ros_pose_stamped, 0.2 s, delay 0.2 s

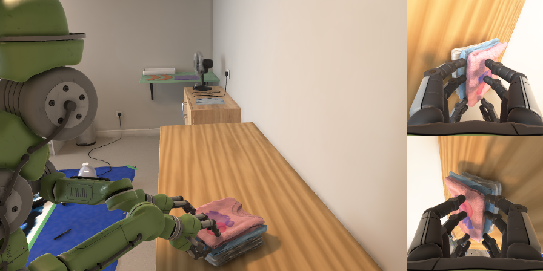R 438 -81 96, 77 18 -61, -61 -9 -79, 34, tips 18 -24 146, 18 25 147, -18 25 147, -18 -25 146. L 420 34 96, 79 5 -61, 61 9 79, 34, tips 19 25 147, 18 -25 147, -18 -25 147, -18 25 146. Base. Camera 54 -750 688, 46 82 -34, 87 -49 -1
right_pose: {position: {x: 0.4376, y: -0.0815, z: 0.0963}, orientation: {x: -0.689, y: 0.575, z: -0.263, w: 0.354}}
right_gripper: {position: 0.0338}
right_thumb: {thumb_x: 0.0182, thumb_y: -0.0245, thumb_z: 0.1465}
right_index: {index_x: 0.0184, index_y: 0.0253, index_z: 0.1465}
right_middle: {middle_x: -0.0184, middle_y: 0.0251, middle_z: 0.1465}
right_ring: {ring_x: -0.0184, ring_y: -0.0251, ring_z: 0.1464}
left_pose: {position: {x: 0.4204, y: 0.0341, z: 0.0960}, orientation: {x: 0.597, y: 0.671, z: 0.310, w: 0.310}}
left_gripper: {position: 0.0338}
left_thumb: {thumb_x: 0.0186, thumb_y: 0.0249, thumb_z: 0.1467}
left_index: {index_x: 0.0184, index_y: -0.0249, index_z: 0.1469}
left_middle: {middle_x: -0.0184, middle_y: -0.0252, middle_z: 0.1466}
left_ring: {ring_x: -0.0184, ring_y: 0.0250, ring_z: 0.1464}
base: {forward: 0.0000, left: 0.0000, turn_left: 0.000}

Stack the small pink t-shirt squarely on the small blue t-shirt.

right_pose: {position: {x: 0.4113, y: -0.0857, z: 0.1041}, orientation: {x: -0.691, y: 0.578, z: -0.257, w: 0.349}}
right_gripper: {position: 0.0343}
right_index: {index_x: 0.0184, index_y: 0.0251, index_z: 0.1460}
right_middle: {middle_x: -0.0184, middle_y: 0.0249, middle_z: 0.1466}
right_ring: {ring_x: -0.0184, ring_y: -0.0249, ring_z: 0.1465}
left_pose: {position: {x: 0.3947, y: 0.0304, z: 0.1048}, orientation: {x: 0.600, y: 0.674, z: 0.306, w: 0.305}}
left_gripper: {position: 0.0337}
left_thumb: {thumb_x: 0.0186, thumb_y: 0.0248, thumb_z: 0.1467}
left_index: {index_x: 0.0184, index_y: -0.0253, index_z: 0.1470}
left_middle: {middle_x: -0.0184, middle_y: -0.0253, middle_z: 0.1471}
left_ring: {ring_x: -0.0184, ring_y: 0.0247, ring_z: 0.1463}
